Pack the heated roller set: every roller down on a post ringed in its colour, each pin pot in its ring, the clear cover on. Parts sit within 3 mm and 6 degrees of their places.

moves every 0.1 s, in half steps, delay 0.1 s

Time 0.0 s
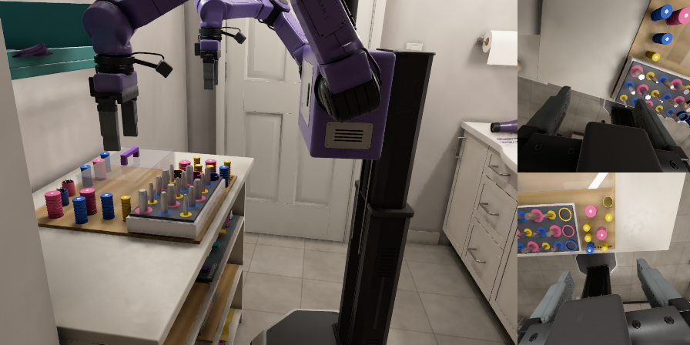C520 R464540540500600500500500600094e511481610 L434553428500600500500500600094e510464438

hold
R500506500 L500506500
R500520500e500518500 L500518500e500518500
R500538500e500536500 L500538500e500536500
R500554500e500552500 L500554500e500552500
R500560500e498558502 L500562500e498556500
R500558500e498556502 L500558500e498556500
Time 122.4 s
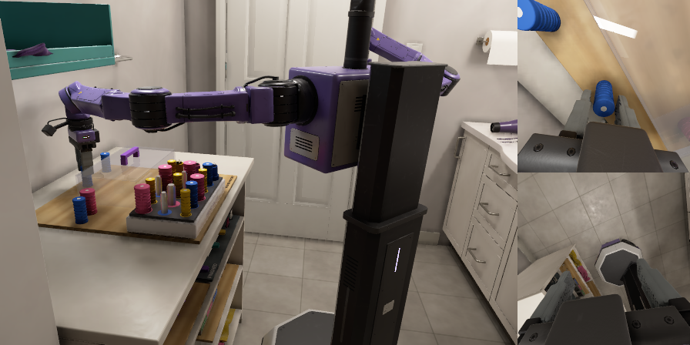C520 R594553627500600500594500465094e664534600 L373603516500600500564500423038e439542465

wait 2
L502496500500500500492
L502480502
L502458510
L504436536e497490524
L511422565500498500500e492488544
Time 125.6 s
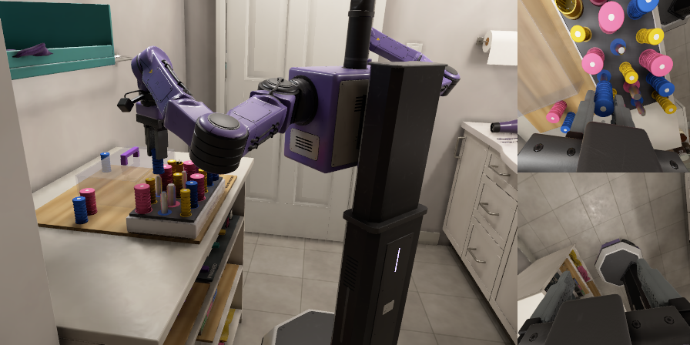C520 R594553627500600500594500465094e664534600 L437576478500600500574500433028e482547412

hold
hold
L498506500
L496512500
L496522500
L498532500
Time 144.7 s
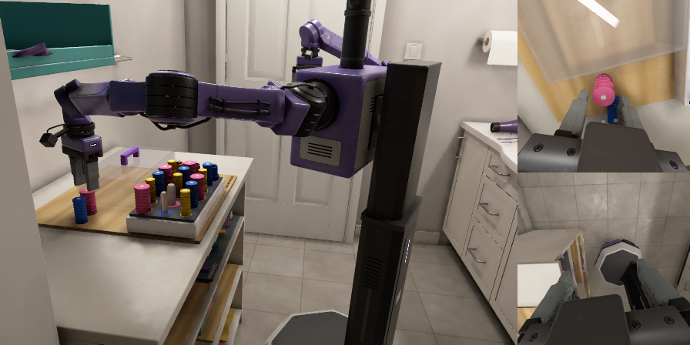C520 R547553627500600500600500501094e623534627 L393596472500600500583500444045e460529422

L500554500
L500552500
L500546500500500500500
L500532500
L500520500
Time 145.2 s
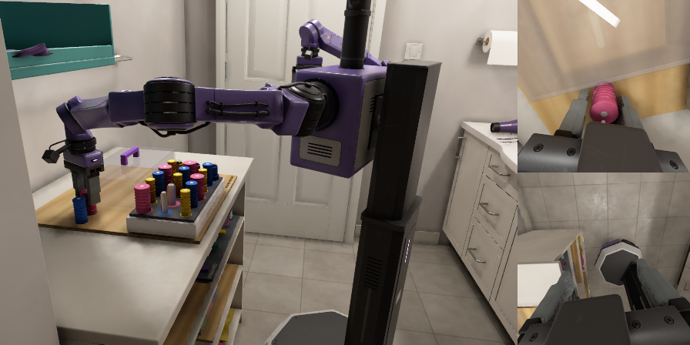C520 R547553627500600500600500501094e623534627 L393606472500600500583500444045e459532423

hold
hold
hold
L502500500500500500485
hold
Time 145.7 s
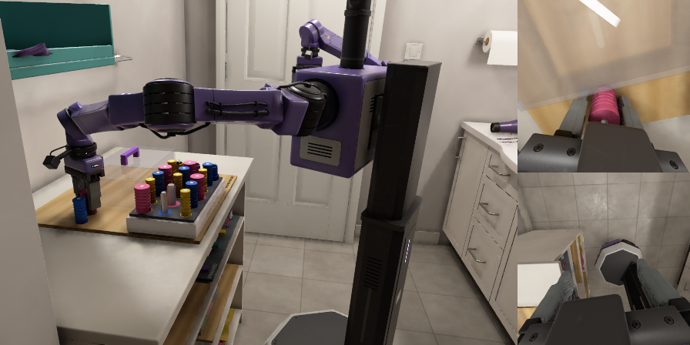C520 R547553627500600500600500501094e623534627 L393608472500600500583500444045e459533424

hold
hold
L500498500
L502484498500502500490
L510468492500504500500
L537454474500506500500
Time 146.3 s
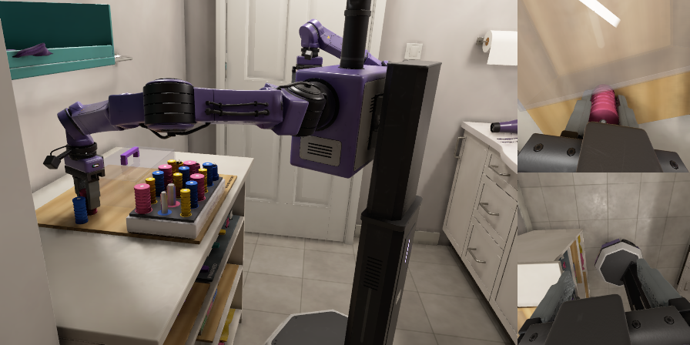C520 R547553627500600500600500501094e623534627 L393608472500600500583500444035e459533423

L566450453500510500500
L591452432500514500500
L604454419500518498500
L606454411498520498500
L604450409498520498500
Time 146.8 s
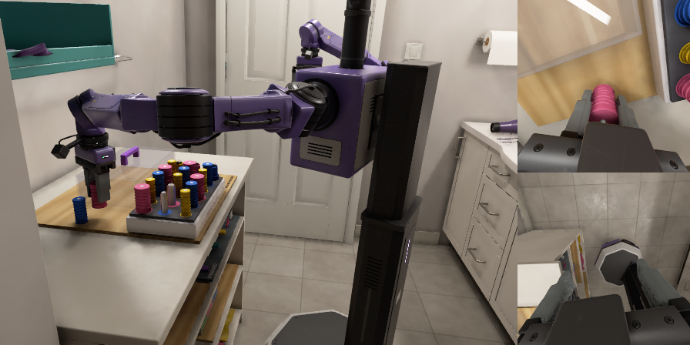C520 R547553627500600500600500501094e623534627 L406598462499600500578501438035e470535408

L598438413498518498500
L592424420500518498500
L583416446498516498500
L575418478498516498500
L573438521498516498500
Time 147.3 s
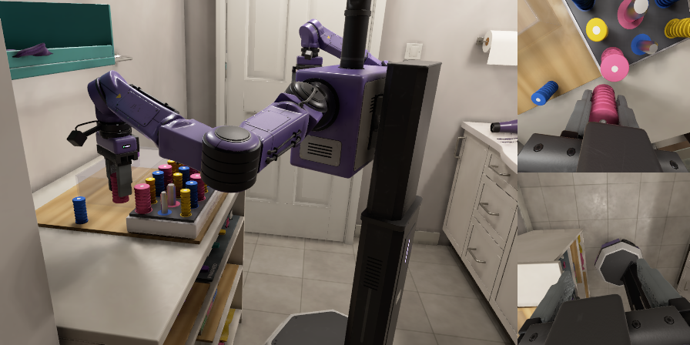C520 R547553627500600500600500501094e623534627 L425585445499600501569501428035e490549394

L577464558498516498500
L584494586500514498500
L583516598500512498500
L572524587500510498500
L553524567500508498500
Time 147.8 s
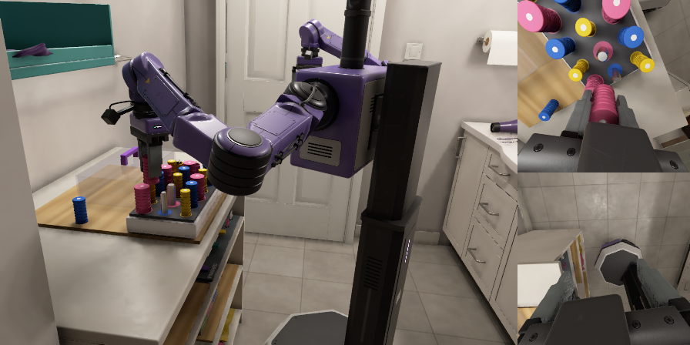C520 R547553627500600500600500501094e623534627 L441578455499600500562500421035e492548393

L530516539
hold
L506504506502502500500
L502500502
hold
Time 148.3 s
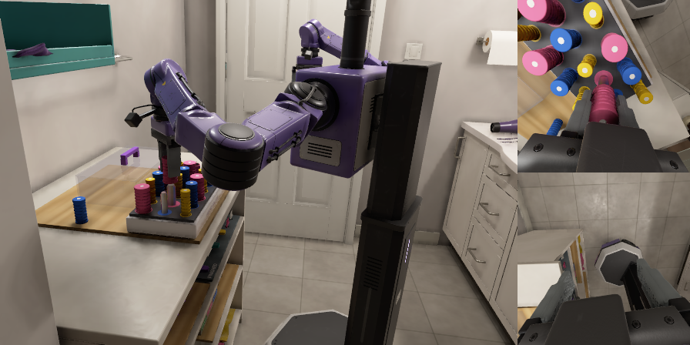C520 R547553627500600500600500501094e623534627 L448582464500600500559500419035e490547394

hold
hold
L500506500
L498512500
L500524500
L498534500
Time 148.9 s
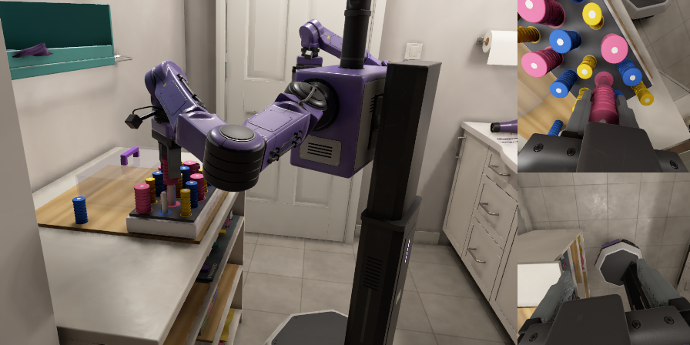C520 R547553627500600500600500501094e623534627 L448583464500600500558500419035e490547394

L500546500
L500554500
L500556498
L500550498
L500538500
